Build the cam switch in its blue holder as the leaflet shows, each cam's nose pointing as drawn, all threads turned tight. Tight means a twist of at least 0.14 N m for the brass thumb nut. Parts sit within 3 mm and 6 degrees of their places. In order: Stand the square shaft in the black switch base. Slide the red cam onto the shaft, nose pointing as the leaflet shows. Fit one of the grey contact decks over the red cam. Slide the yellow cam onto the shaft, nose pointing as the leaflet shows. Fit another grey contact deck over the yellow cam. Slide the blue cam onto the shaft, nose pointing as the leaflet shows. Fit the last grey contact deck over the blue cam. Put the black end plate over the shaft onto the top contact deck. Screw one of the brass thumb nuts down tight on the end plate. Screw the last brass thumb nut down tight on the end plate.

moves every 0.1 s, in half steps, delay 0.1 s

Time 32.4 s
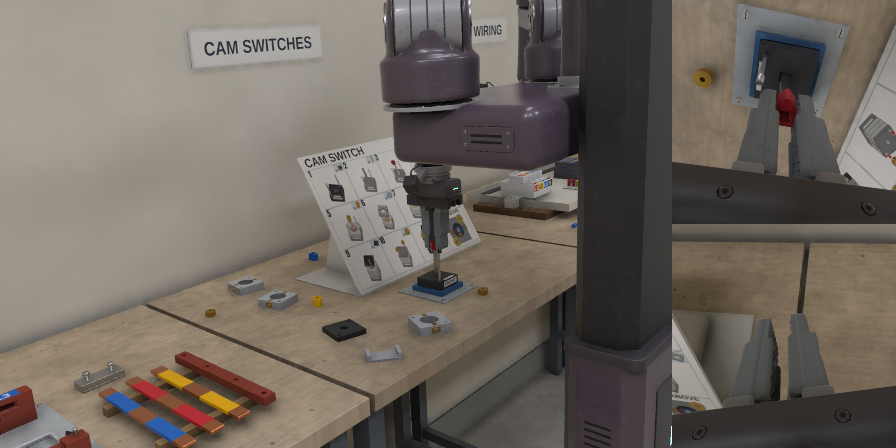C515 R572573663436567537550500586013e607468618 L540599556501600499429501570014e539472548

L500534498
L500540498
L500540498
L500532498
L500524496
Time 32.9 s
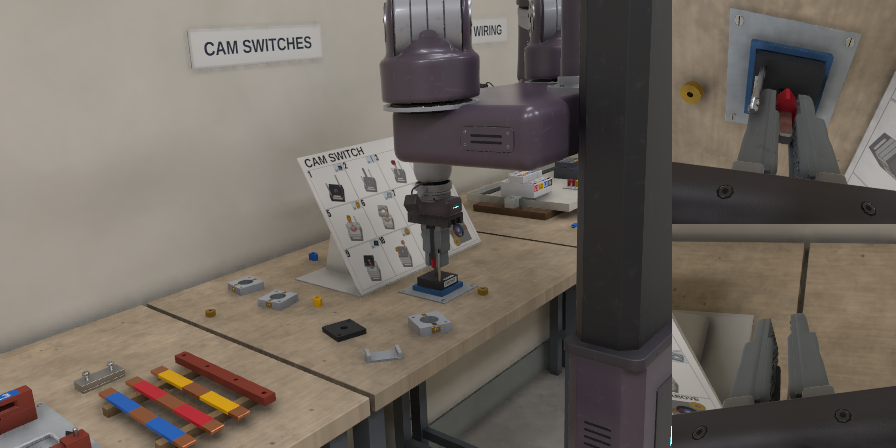C515 R572573663436567537550500586013e607468618 L540608556501600499429501570014e539481549

L500516496
L500508498
L500502498
hold
hold
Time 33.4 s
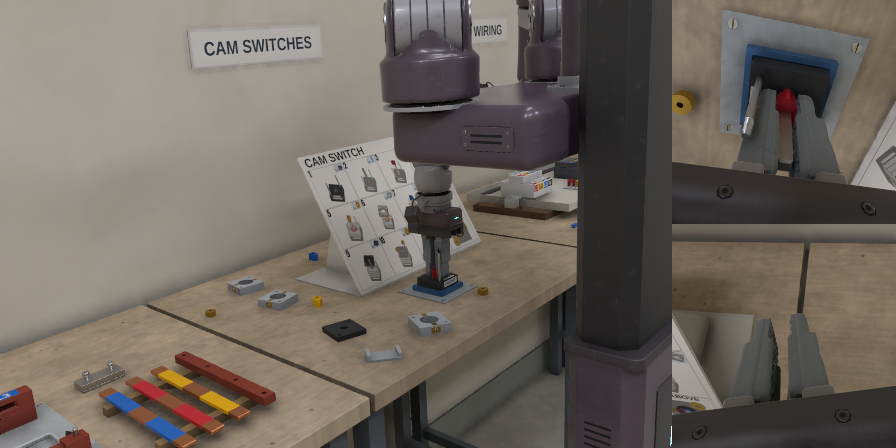C515 R572573663436567537550500586013e607468618 L540612556501600499429501570014e539485549

L500500496500500500510
L500500496500500500507
hold
hold
L500494498
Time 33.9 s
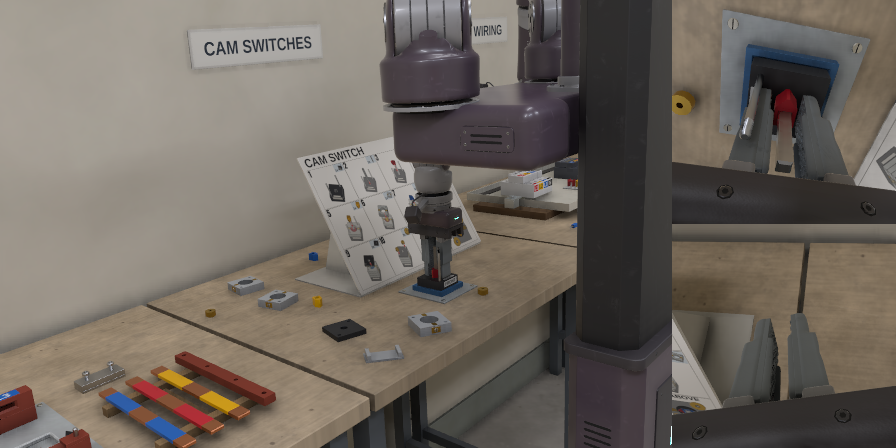C515 R572573663436567537550500586013e607468618 L540613556501600499429501570021e539485549

L500486498
R497496490500496500540 L500472496
R495492480500490500540 L500452496
R490486463500480498540 L496434496502498502500
R482480439500468498525 L486418495504496504500
